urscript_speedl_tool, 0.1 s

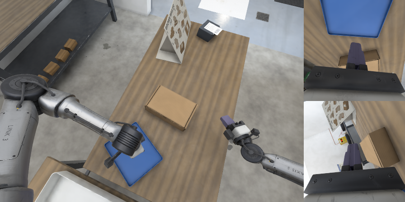R 350 639 169, -28 33 90, 2 94 -34, 0. L -74 608 48, 0 100 0, -52 0 85, 0. Base. Head 3 68. Camera 1618, 0 93 38, 100 0 0

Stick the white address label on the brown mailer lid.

speedl(in_tool([0.090, 0.044, -0.064, 0.46, -0.25, -0.33]), a=5) # right
rq_move(254) # right
speedl(in_tool([0.000, 0.000, 0.000, 0.00, 0.00, 0.00]), a=5) # left
rq_move(254) # left
set_base([0.000, 0.000, 0.00])
set_head([0.00, 0.00])
